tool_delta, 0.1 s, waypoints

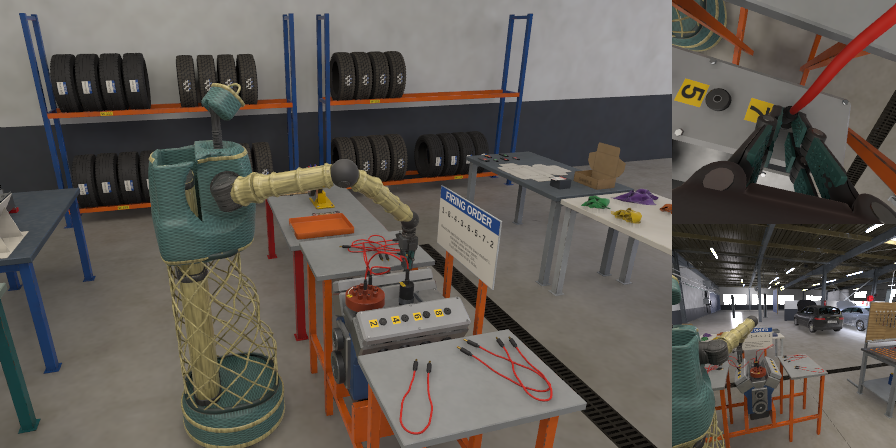R 334 1053 2131, -1 100 1, 96 1 27, 15. Base. Camera 1128, 0 37 93, 100 1 0

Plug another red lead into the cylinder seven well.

R492499515497498499485 B500500500
